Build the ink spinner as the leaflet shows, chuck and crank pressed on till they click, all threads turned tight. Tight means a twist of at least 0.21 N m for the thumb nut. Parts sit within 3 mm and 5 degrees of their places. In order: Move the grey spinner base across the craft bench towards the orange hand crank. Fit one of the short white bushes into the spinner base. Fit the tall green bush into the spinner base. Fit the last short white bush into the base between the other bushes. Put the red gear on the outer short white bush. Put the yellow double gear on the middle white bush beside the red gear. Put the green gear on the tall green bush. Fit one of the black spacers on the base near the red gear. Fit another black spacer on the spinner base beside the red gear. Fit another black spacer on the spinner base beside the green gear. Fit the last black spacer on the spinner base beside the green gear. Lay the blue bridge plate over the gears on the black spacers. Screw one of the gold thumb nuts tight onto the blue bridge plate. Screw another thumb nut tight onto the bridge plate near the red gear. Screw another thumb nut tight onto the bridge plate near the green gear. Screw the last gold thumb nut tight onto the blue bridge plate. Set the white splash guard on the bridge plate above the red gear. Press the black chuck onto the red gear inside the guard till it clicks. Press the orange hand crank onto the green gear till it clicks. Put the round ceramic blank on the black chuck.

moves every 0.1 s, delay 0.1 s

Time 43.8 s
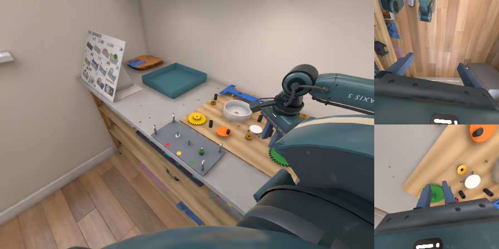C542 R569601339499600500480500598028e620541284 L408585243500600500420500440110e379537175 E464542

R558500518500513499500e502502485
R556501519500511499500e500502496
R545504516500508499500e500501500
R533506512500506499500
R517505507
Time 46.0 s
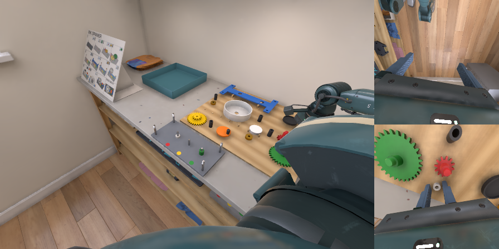C542 R602617349499600499505501600028e621543279 L408585243500600500420500440110e379537175 E464542

hold
hold
hold
hold
R497486500
R491472501
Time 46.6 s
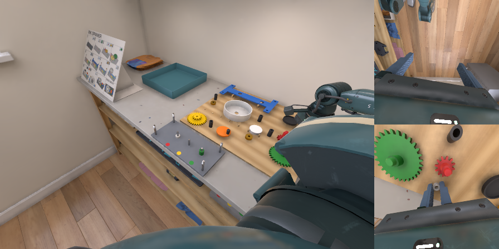C542 R602617349499600499505501600016e621542279 L408585243500600500420500440110e379537174 E464542

R473468501
R453474500e499500511
R440484500e497502521
R436493501500500500500e495503530
R435499500e491505538
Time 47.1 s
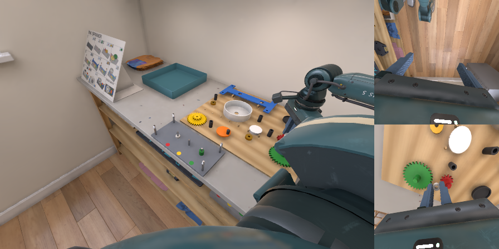C542 R582604349500600499505501600016e619542287 L408585243500600500420500440110e379537175 E464542

R434500500
R434501500
R435500501
R435500501
R435500500
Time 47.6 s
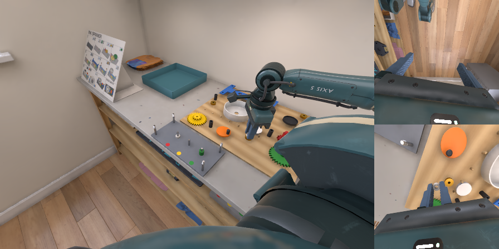C542 R551604348500600499505501600016e612543306 L408585243500600500420500440110e379537175 E464542

R435500500
R435500500
R435500500
R438501500
R451507500e458503527
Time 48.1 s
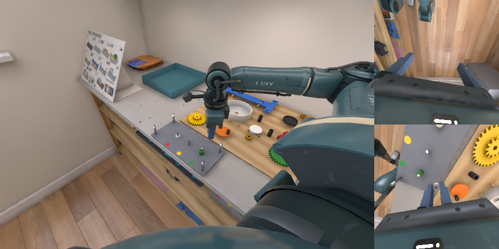C542 R514604348500600499505501600016e584547336 L408585243500600500420500440110e379537174 E464542

R467513500
R484510500
R495505500
hold
hold
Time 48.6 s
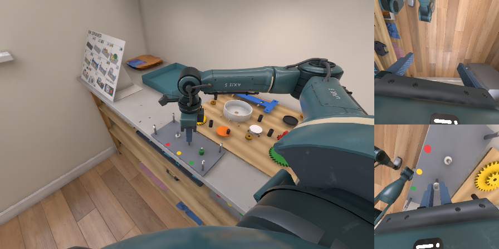C542 R502608348500600499505501600016e576548340 L408584243500600500420500440110e379537174 E464542

R500500500
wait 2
R500501500
R500503501
R500505501
R500505500
R500505500
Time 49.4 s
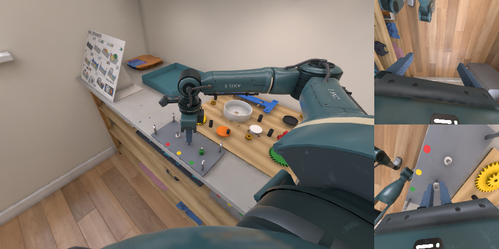C542 R502609348500600499505501600016e576549340 L408584243500600500420500440110e379537175 E464542

R500505500
R500506500
R500506500
R500506500
R500505500
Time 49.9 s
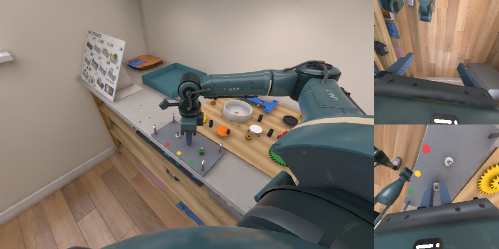C542 R502612348500600499505501600016e576550340 L408584243500600500420500440110e379537175 E464542

R500505500
R500505500
R500506500
R500506500
R500505500
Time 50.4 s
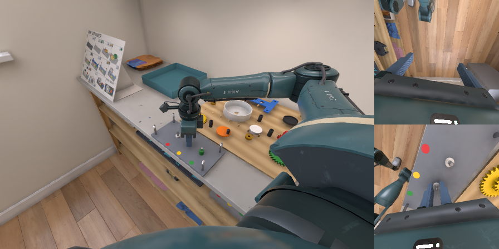C542 R502615348500600499505501600016e575550340 L408584243500600500420500440110e379537175 E464542

R500505500
R500504500
hold
hold
R500501500500500500510
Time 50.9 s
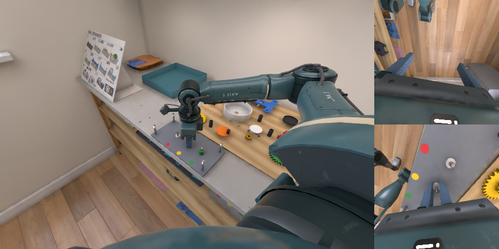C542 R502617348500600499505501600016e575551340 L408584243500600500420500440110e379537175 E464542

R500501500500500500509
hold
hold
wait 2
R501487501
R505473501
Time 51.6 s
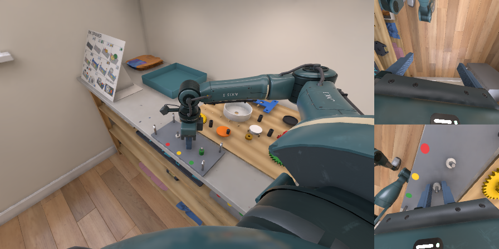C542 R502617348500600499505501600025e576551340 L408584243500600500420500440110e379537175 E464542

R517463502
R532464504500498500503
R547476505500497500500
R556491505500497500500
R560499503500497500500
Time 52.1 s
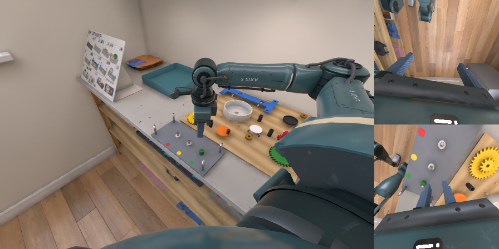C542 R514602350499600499503501600028e587546334 L408584243500600500420500440110e379537175 E464542

R561500502500496500500
R561500500500496499500
R561500500500497499500
R561500500500497499500e529497454
R561500501500497500500e523500456
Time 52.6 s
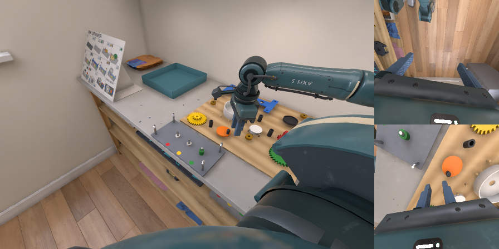C542 R545601351499600500497500600028e609543311 L408584243500600500420500440110e379537174 E464542

R560500502500496500500
R561501504500496500500
R560501507500497499500
R557500509500498499500e506501479
R547503508500498499500
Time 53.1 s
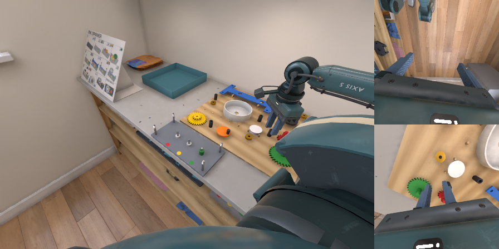C542 R577601353499600500491500600028e618542290 L408585243500600500420500440110e379537175 E464542

R534506506500498500500
R518506503
hold
R501501500500500499500
R500500500
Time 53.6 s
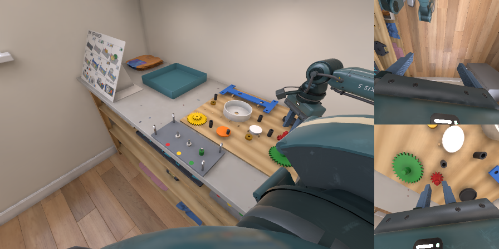C542 R592603356499600500488500599028e619543286 L408585243500600500420500440110e379537174 E464542

hold
hold
hold
R500501500500496500500
R500503500500493500500
R500507501500490500500
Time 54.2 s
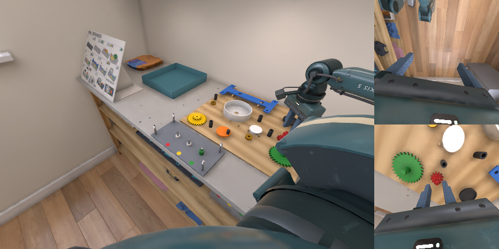C542 R592604356500600500486500599028e619543286 L408585243500600500420500440110e379537174 E464542

R500510501500488500500
R500517500500491500500
R500522500
R500521500
R500515500500500500500e500505502
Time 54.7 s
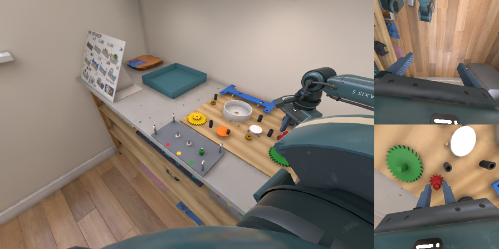C542 R592612356500600500472500596028e619542288 L408585243500600500420500440110e379537175 E464542

R500507500e500504500
hold
hold
R500500500500500500472
hold
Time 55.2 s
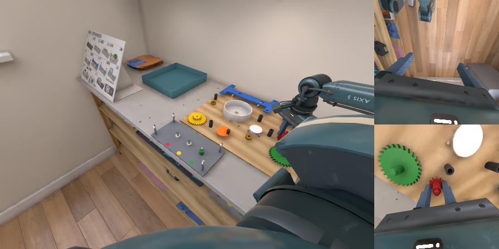C542 R592614356500600500472500596028e619543288 L408585243500600500420500440110e379537174 E464542

hold
hold
hold
hold
R498487500
R494474499
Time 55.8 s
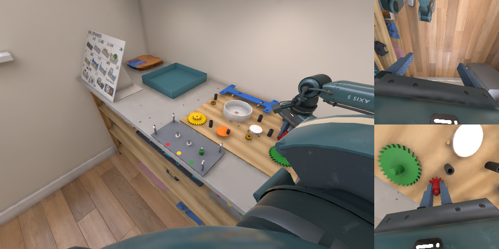C542 R592614356500600500472500596017e619543288 L408585243500600500420500440110e379537175 E464542

R479468496
R463471494
R449482493e496503517
R443493493e493503524
R440499494e490504532
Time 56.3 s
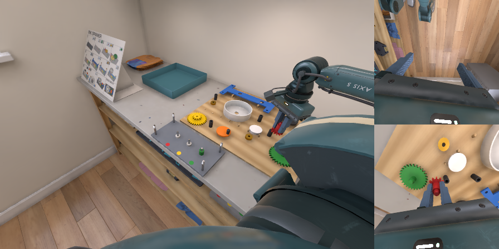C542 R575601353500600500471500596017e617543293 L408585243500600500420500440110e379537175 E464542

R439500495
R439500497
R440500498
R440500500
R440500501
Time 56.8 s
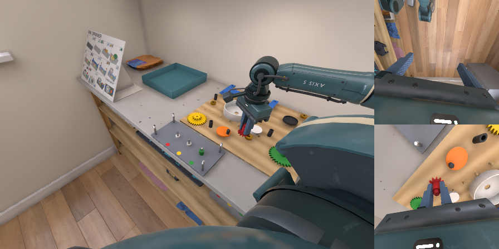C542 R544601351500600499471501596017e606544315 L408585243500600500420500440110e379537175 E464542

R440500503
R440500505
R441500508
R441500510e450501535
R442500512e447499530
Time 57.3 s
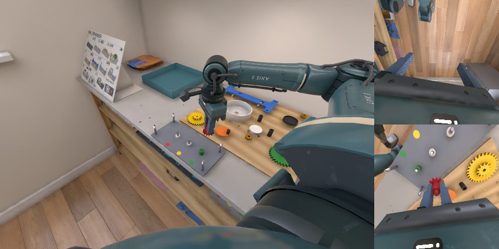C542 R516601352501600499472501596017e588546333 L408585243500600500420500440110e379537175 E464542

R445501513
R458508511
R473513508
R488510504
R496505501
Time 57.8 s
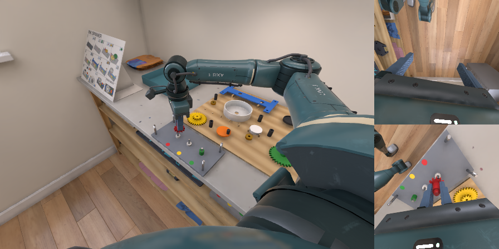C542 R491605358500600499472501596017e564548344 L408585243500600500420500440110e379537175 E464542

hold
hold
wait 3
R500501500
R500503501
R501505501
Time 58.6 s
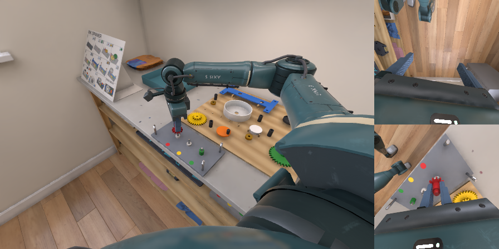C542 R490605358500600499472501596017e564548344 L408585243500600500420500440110e379537175 E464542

R501505500
R500505500
R500506500
R500506500
R500506500
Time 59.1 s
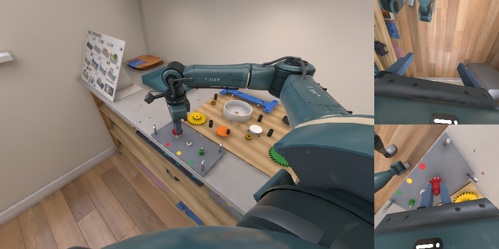C542 R491608358500600499472501596017e564549344 L408585243500600500420500440110e379537175 E464542

R500506500
R500506500
R500505500
R500505500
R500504500
